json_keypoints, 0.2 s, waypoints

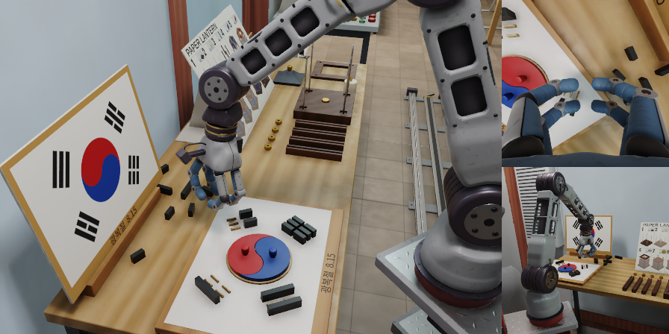R 703 -320 73, 15 3 -99, 16 -99 -1, 16, tips 18 -16 130, 18 16 131, -18 16 130, -18 -16 131. Base. Camera 1004 362 666, -41 -72 -57, -87 49 0
{"arm": {"points": [685.3, -323.4, 191.4, 700.3, -301.9, 73.0, 706.1, -337.7, 72.7], "thumb": [18.4, -15.8, 130.3], "index": [18.4, 16.5, 131.1], "middle": [-18.4, 15.7, 130.3], "ring": [-18.4, -15.6, 131.2]}, "base": [0.0, 0.0, 0.000]}

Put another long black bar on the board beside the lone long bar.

{"arm": {"points": [682.7, -376.9, 190.9, 699.9, -354.0, 72.9, 708.2, -389.2, 72.9], "thumb": [18.4, -15.3, 130.2], "index": [18.4, 16.6, 131.0], "middle": [-18.4, 15.8, 130.2], "ring": [-18.4, -15.2, 131.1]}, "base": [-0.1, -0.2, 0.000]}
